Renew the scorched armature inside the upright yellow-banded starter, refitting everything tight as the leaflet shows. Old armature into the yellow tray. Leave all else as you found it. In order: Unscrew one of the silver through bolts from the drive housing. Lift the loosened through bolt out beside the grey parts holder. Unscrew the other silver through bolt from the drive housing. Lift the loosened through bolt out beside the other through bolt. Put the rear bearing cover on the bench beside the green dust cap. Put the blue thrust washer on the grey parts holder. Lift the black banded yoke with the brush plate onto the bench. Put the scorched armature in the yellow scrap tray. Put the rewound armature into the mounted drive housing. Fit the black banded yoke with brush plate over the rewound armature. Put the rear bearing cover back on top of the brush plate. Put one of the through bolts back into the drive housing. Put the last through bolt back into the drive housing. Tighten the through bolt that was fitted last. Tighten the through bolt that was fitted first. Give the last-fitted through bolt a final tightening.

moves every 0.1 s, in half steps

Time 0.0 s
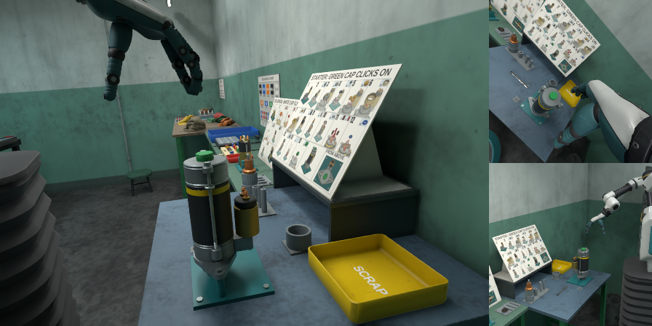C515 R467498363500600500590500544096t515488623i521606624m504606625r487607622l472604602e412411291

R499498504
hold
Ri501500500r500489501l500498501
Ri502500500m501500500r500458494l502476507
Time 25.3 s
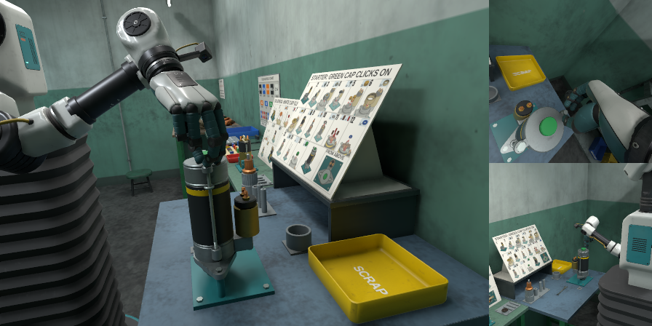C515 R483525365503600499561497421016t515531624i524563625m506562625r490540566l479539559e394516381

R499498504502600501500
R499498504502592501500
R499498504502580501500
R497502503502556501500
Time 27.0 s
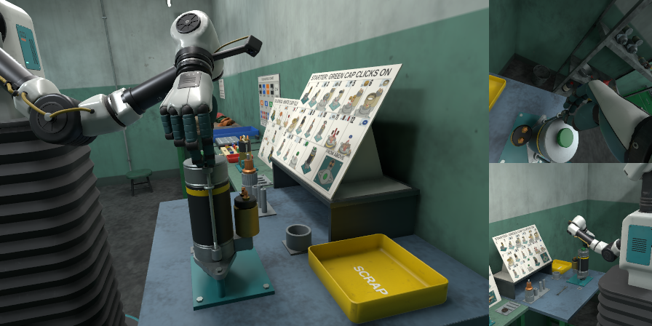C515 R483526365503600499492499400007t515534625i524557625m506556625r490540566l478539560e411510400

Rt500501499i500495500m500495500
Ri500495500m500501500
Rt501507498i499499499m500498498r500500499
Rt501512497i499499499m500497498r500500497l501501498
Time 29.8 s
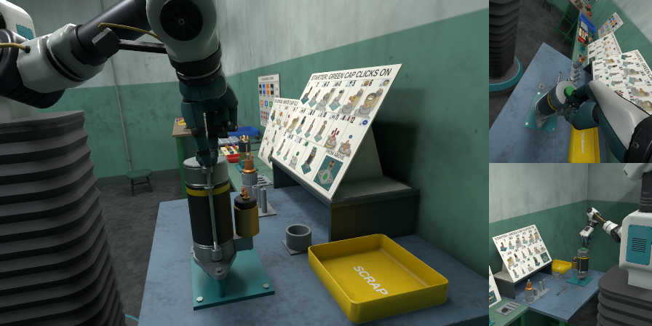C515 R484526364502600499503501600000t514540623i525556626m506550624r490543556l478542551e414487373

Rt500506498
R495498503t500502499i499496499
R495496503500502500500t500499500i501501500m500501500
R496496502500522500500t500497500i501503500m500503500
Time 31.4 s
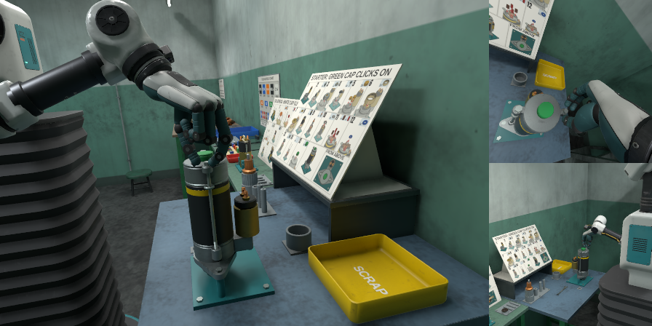C515 R483525365503600499594497466016t515531625i523563625m506562626r490541566l479539559e383506360

R500498506502602501500
R499498504502604501500
R499498504502602501500
R499498504502600501500
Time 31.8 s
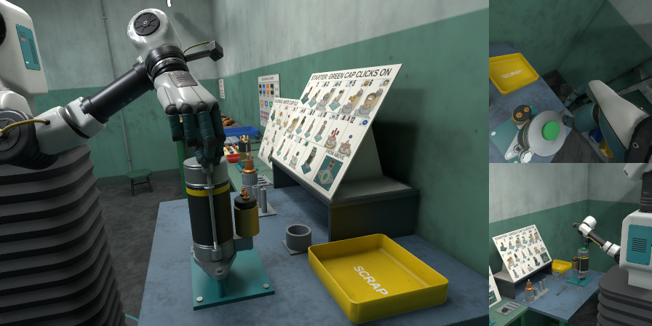C515 R483525365503600499546498411016t515531625i523563625m506562626r490541566l479539559e397516386

R499498504502590501500
R498498506502580501500
R498502506502560501500
R497504503499536502500
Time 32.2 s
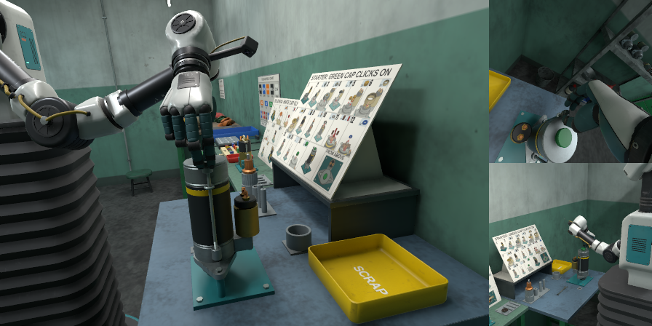C515 R483526365503600499500499400016t515531625i523563625m506562626r490541566l479539559e409511399

R496502502499516502500
hold
R499502502502500501500t501501500
hold
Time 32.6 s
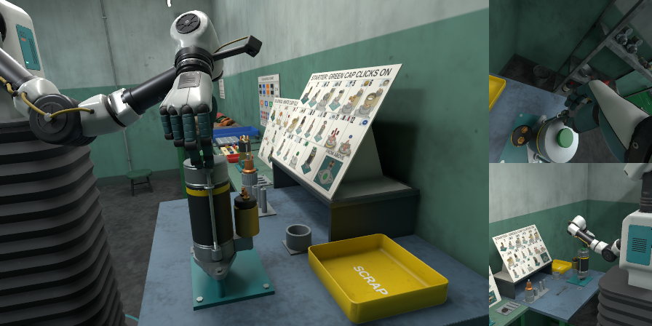C515 R483526365503600499492499400017t514531625i523563625m506562626r490541566l479539559e411510400

Rt501506500i500496500m500494500
Ri500495500
Rt501507500i500495500m500494500
Rt501507499i500495500m500494499
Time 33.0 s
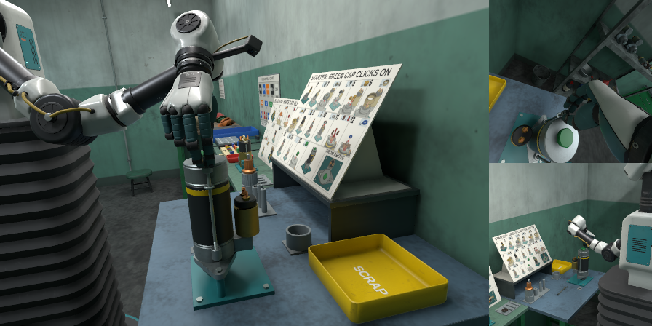C515 R483526365503600499492499400007t514535625i523558625m506556626r490541566l479539559e411510400

Rt501503499i500495500m500494499
Ri500495500m500499499
Rt501504499i500499500m500499499
Rt501509498i500499499m500498499r500500499l500500499
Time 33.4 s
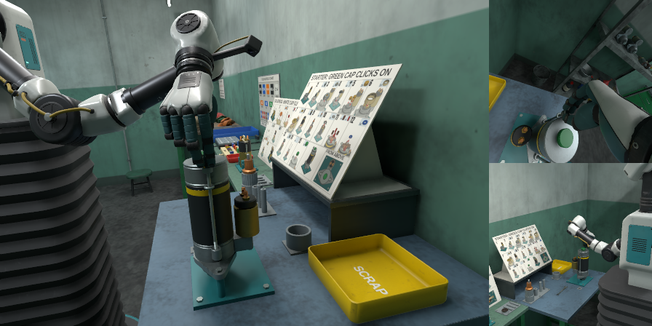C515 R483526365503600499492499400004t515534625i524554626m506554625r490541566l479539559e411510400

Rt501514496i499497498m500495498r500500497l500500497
Rt501515495i499496498m500494497
R497502500499496502500r500500497l501500497
R497502500499474502500t501513496r500500497
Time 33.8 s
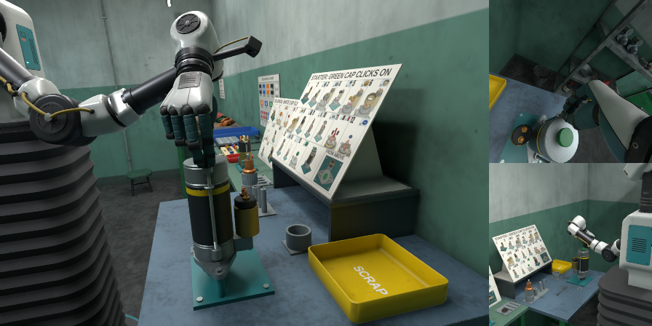C515 R483526365503600498494499400002t515537624i523553625m507554626r490540562l479539556e411510400

R497502500499448502500l501501498
R497502500499420502500m499493497r500500497l500500498
R497502497499402502500
R497502497497394503500t499512496r500501497l500500498
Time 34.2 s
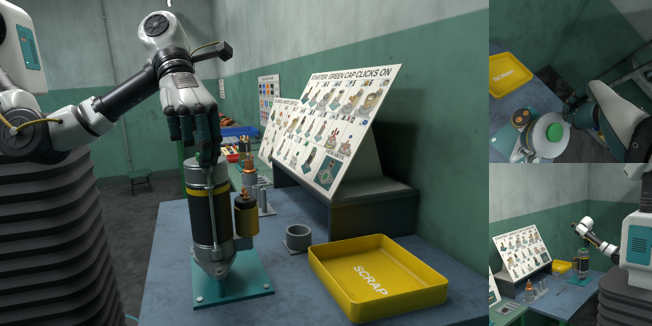C515 R483526365503600499550498414001t517537625i524553625m506553625r490540559l479539554e400516390

R496502499496390502500
R497502500496390502500
R497502500496392502500t497513496m500496498r500501498l500501499
R497502500497392503500
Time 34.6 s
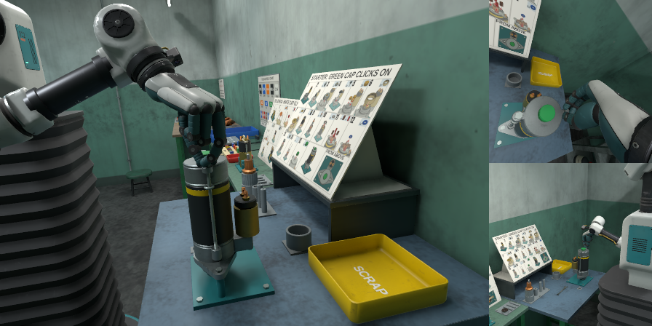C515 R483526365502600498596497474000t516538624i524555625m506549624r490542557l478540552e385510365

R497500500497392503500i498494498m500501500r500501499l500501499
R498500499499400502500
R500500500500408500500
R500502500500414500500t497509497i499493498m500498500r499501499l500501500
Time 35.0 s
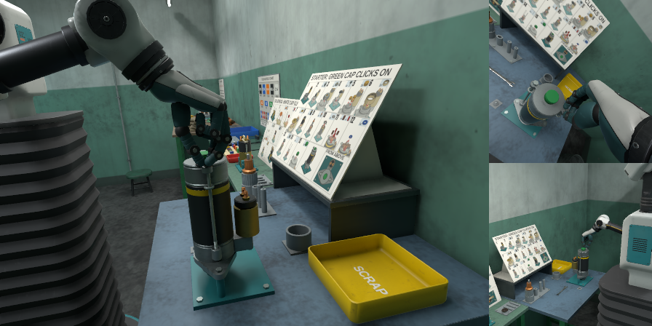C515 R483526365502600499591499542000t516539624i524556626m506551624r490542556l478541551e382495351

R500502500499414502500
R500502500497412500500
R500502500497408500500
R500504500499404502500
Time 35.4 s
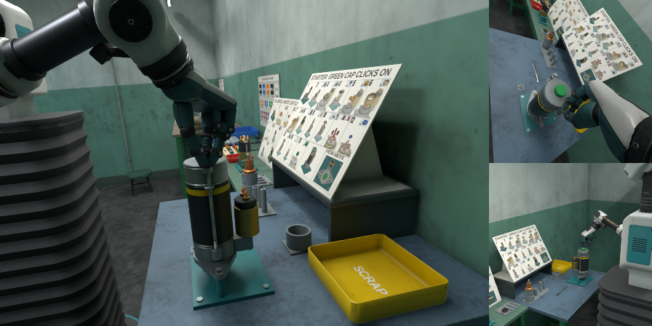C515 R483526364503600498549500587000t514541624i525557626m506551625r489543556l478542551e395494358

R499504502497408503500i498491497m500497498
R497504503497420503500t500508498m500497499
R496502505499446502500t501508498
Rt502508497
